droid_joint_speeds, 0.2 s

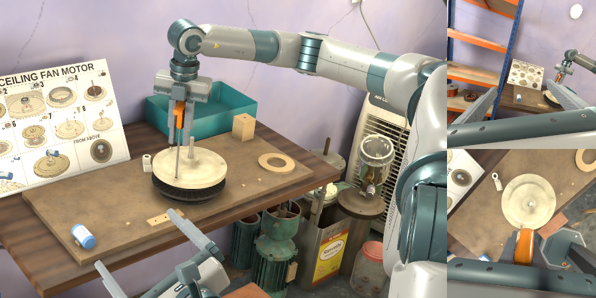R joints 74 47 -69 95 -100 100 129, 636 -318 212, 0 0 -100, -99 -11 0, 23. L joints -6 20 16 144 -114 58 4, 502 202 307, 77 -63 -8, -55 -72 43, 128. Torso joints 760. Base. Camera 190 914 920, 23 -85 -48, -95 -31 10

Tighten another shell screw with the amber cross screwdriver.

[-0.04, -0.02, 0.11, 0.00, -0.03, 0.10, 1.57, 0.92, 0.00, 0.00, 0.00, 0.00, 0.00, 0.00, 0.00, 0.00, 0.000, 0.000, 0.000, 0.00]
